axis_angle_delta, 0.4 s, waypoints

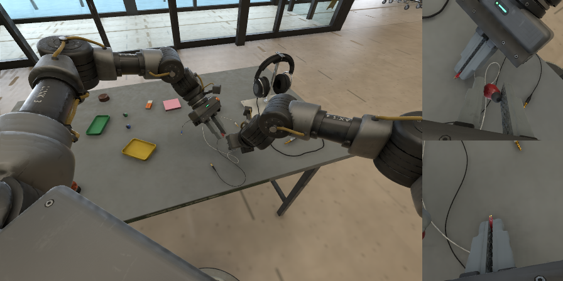R 571 159 854, 42 39 -82, 69 -73 0, 3. L 538 208 913, -13 -71 -69, -99 13 5, 20. Base. Camera 121 37 1362, 61 30 -73, 45 -89 0

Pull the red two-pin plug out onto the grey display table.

right position: 0.2 0.4 -1.8; rotation: -0.63 0.52 -0.58 1.3; gripper: 0.3
left position: -1.0 1.7 -0.2; rotation: 0.11 0.05 0.99 6.2; gripper: 1.0
base: 0.0 0.0 0.0
